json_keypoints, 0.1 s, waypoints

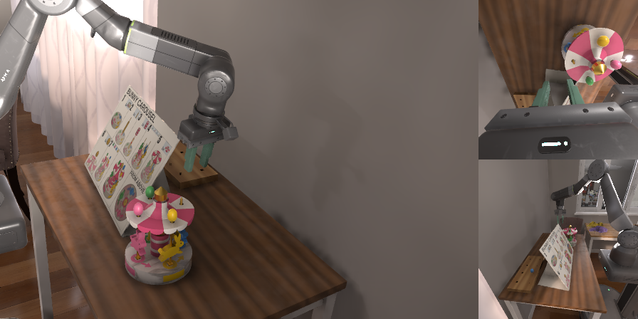R 523 -313 1047, -3 20 -98, -99 -15 0, 34. Base. Camera 10 -1172 1570, 53 72 -45, 83 -55 10
{"arm": {"points": [527.2, -337.3, 1164.2, 549.9, -308.7, 1046.7, 496.1, -316.9, 1046.9]}, "base": [0.0, 0.0, 0.000]}

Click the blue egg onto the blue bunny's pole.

{"arm": {"points": [611.8, -263.9, 1138.2, 633.7, -234.6, 1020.4, 578.1, -248.9, 1020.5]}, "base": [0.5, 0.5, 0.000]}
